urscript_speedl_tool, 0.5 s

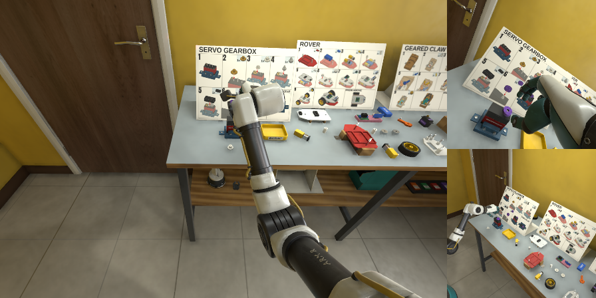R 86 397 625, -11 90 41, 1 -41 91, 40, tips 15 20 124, 24 74 125, 6 74 125, -10 40 66, -21 39 59. Base. Head -22 38. Camera 1353, 3 70 71, 100 -4 0

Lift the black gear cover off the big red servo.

speedl(in_tool([0.009, 0.009, 0.040, 0.30, -0.08, 0.02]), a=5)
rq_move(147)
set_thumb([0.000, 0.000, 0.000])
set_index([0.000, 0.002, 0.001])
set_middle([0.000, 0.000, 0.000])
set_ring([0.000, 0.000, 0.000])
set_little([0.000, 0.000, 0.000])
set_base([0.000, 0.000, 0.000])
set_head([0.00, 0.00])
